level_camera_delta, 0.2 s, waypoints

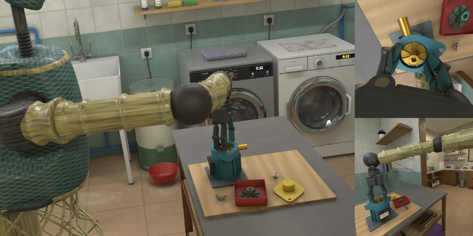R 105 776 1732, 0 100 1, -44 1 -90, 64. Camera 934, -3 36 93, 100 9 0

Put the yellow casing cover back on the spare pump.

R501479499500499499500
